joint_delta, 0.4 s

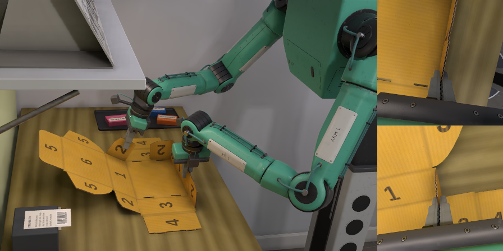R joints 27 24 -40 90 23 -83 34, 626 -202 71, 31 -3 -95, 2 -100 4, 2. L joints 19 12 -49 98 34 -88 144, 456 -22 58, 0 -30 -95, -100 -5 2, 2. Torso joints 867. Base. Camera 822 1290 862, -24 -87 -42, -97 22 9

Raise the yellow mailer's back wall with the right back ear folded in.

R473458499497435431636503 L495498501493488517508498 T499 B500500500
